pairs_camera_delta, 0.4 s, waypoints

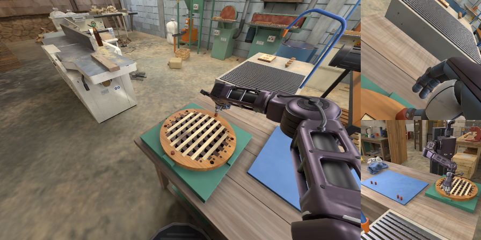R 206 -55 681, -3 63 78, 70 -55 47, 22, tips 12 22 104, 20 57 105, 5 56 105, -8 34 55, -18 33 50. Base. Camera 538, 0 -71 -70

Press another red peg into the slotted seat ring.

position x=+0 y=+8 z=+8 rotation rx=+0.1 ry=+0.0 rz=+0.0 thumb thumb_x=+0 thumb_y=+0 thumb_z=+1 index index_x=+0 index_y=+0 index_z=-1 middle middle_x=+0 middle_y=-1 middle_z=-1 ring ring_x=+0 ring_y=+0 ring_z=+0 little little_x=+0 little_y=+0 little_z=+1 | base forward=+0 left=+0 turn_left=+0.0
